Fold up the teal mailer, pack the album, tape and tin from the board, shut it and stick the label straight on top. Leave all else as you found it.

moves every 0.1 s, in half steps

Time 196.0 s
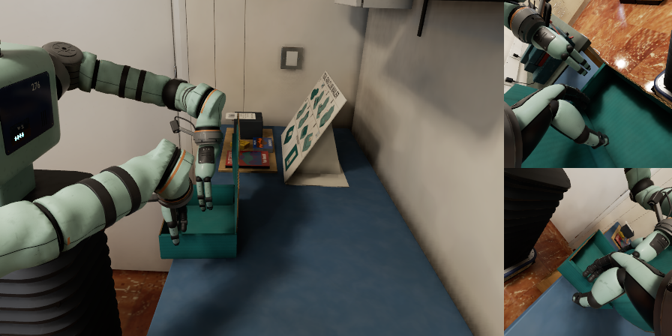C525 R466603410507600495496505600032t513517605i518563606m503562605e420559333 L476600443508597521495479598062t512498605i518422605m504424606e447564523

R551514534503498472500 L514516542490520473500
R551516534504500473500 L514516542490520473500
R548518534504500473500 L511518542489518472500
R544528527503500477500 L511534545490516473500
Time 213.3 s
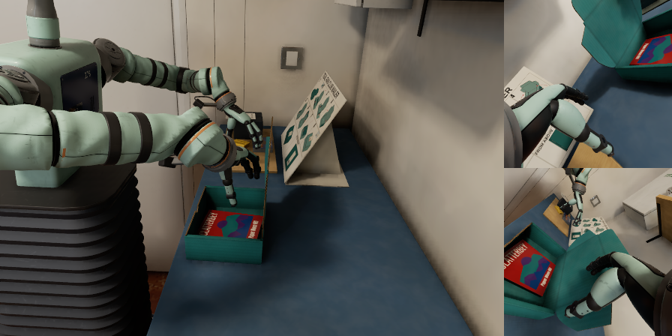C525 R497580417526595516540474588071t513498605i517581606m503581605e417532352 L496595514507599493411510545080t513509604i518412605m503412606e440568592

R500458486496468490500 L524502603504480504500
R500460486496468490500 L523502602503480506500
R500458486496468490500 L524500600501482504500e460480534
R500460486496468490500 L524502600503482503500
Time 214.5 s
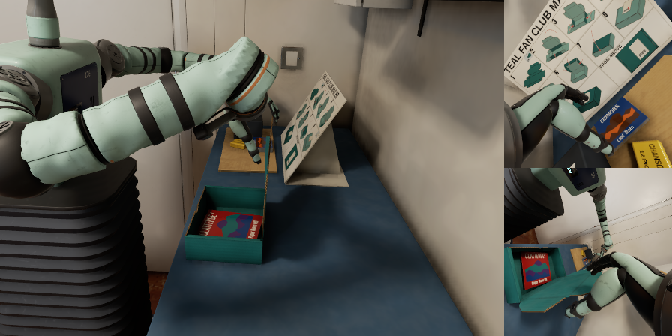C525 R499555408530591530465482592071t513498605i517581606m503581605e430542358 L513598580499600499400499503080t513509604i518412605m503412606e421553608

L506498528503494500500
hold
hold
hold
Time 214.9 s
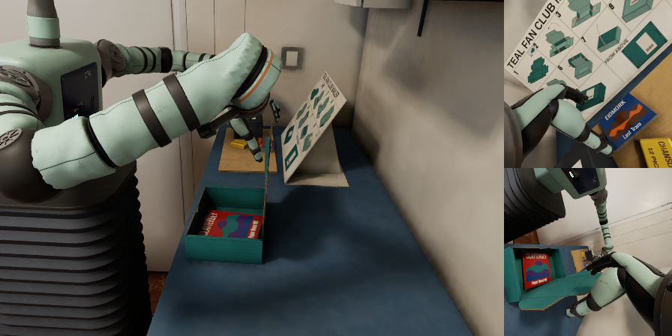C525 R499554407530591530463482591071t513498605i517581606m503581605e432545360 L513598582499600500400499502080t513509604i518412605m503412606e421553608

R499498499
hold
L501498499
hold
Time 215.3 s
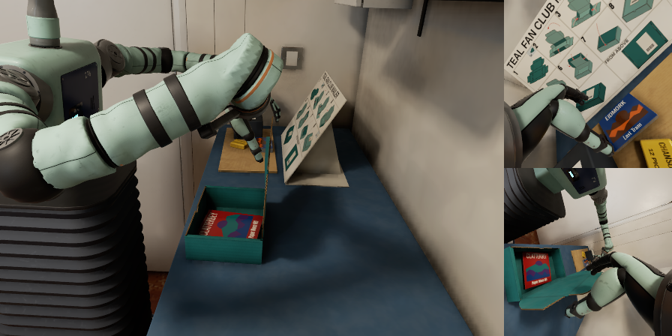C525 R499555407530591530464482591071t513498605i517581606m503581605e432545360 L514599581499600500400499502080t513509604i518412605m503412606e421553608

hold
L500536500
L501576501500498500500
L501582501
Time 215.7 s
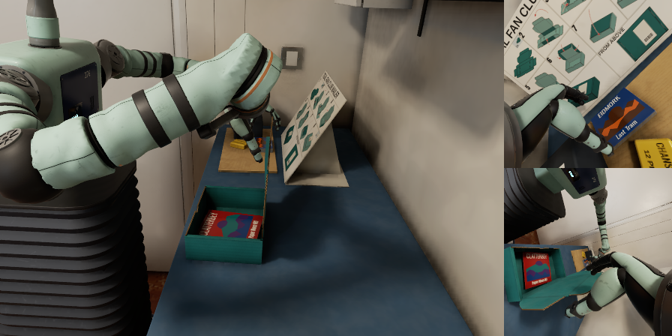C525 R499555407530591529464482591071t513498605i517581606m503581605e432545360 L514609582499600500400499501080t513509604i518412605m503412606e421558607

L500570500
L499552501
L497536500
L496516499
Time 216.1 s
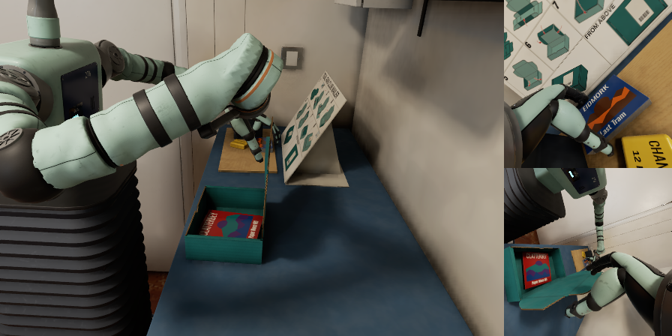C525 R499555407530591529464482591071t513498605i517581606m503581605e432545360 L514620582499600500400499501080t513509604i518412605m503412606e422565605

L497502500
hold
hold
hold
L499496499
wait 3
Lt500492501i500507501m500505500
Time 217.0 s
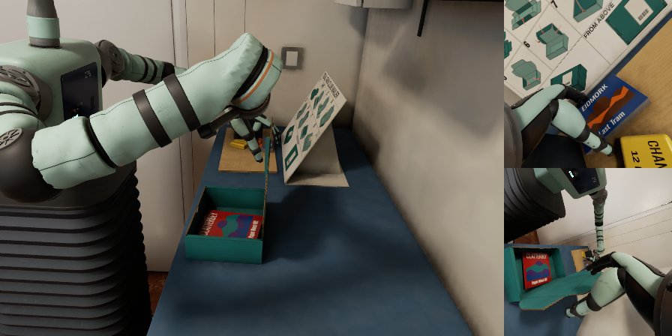C525 R499555407530591529464482591071t513498605i517581606m503581605e432545360 L514620582499600500400499501080t513509604i518413605m503412606e422565605

Lm500510500
Lt500498501i500506501m500511500
Li500504500m500504500
Li500504500m500504500
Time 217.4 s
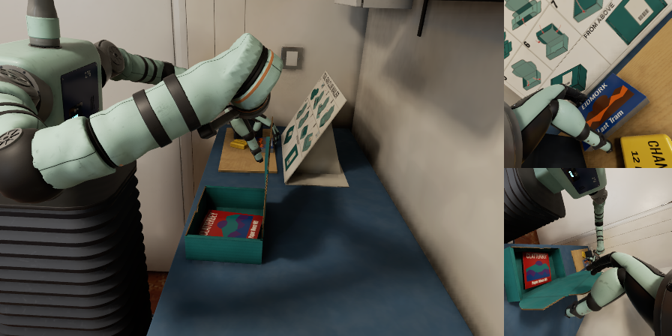C525 R499555407530591529464482591071t513498605i517581606m503581605e432545360 L514620582499600500400499501072t513506605i518422606m503421606e422565605

L497496500m500499500
Lt500499500i500499500m500500499
Lt500492502i500503501m500502500
Lt500485503i500508501m500505500
Lt500481502i499511500m500507500
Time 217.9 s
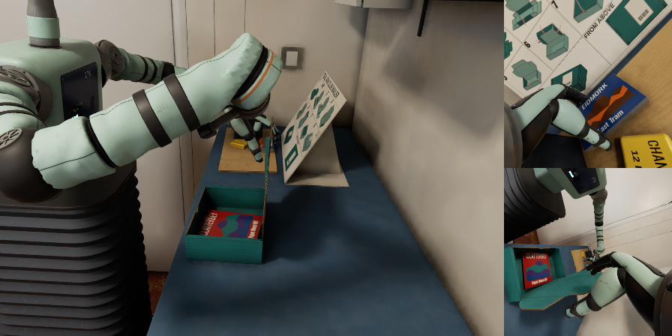C525 R499554407530591529464482591071t513498605i517581606m503581605e432545360 L514620582499600500400499501068t513503605i518422606m503422605e422565605

L499486499
L500468500t501484501m500507499
L500444500i500511500
L497422500t500486501
